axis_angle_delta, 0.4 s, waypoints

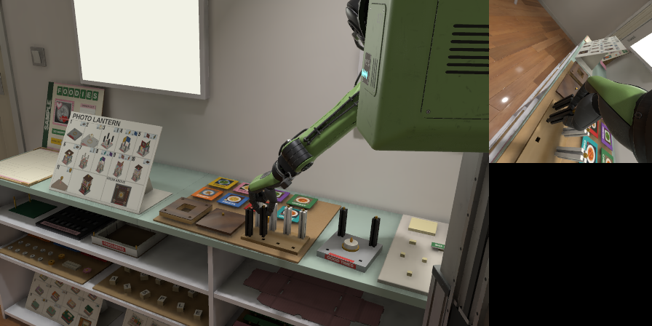R 241 -557 111, -10 -19 -98, 89 -45 -1, 5, tips 15 33 124, 15 63 125, 6 43 69, -10 41 61. Base. Camera 282 585 685, 1 -94 -35, -100 -2 1

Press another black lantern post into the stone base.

position: 1.1 6.9 2.8; rotation: 0.05 0.21 0.98 14.0; gripper: 0.0; thumb: 0.0 0.4 -0.1; index: 0.0 -0.4 -0.1; middle: 0.0 0.1 -0.1; ring: 0.0 0.0 -0.1
base: 0.0 0.0 0.0
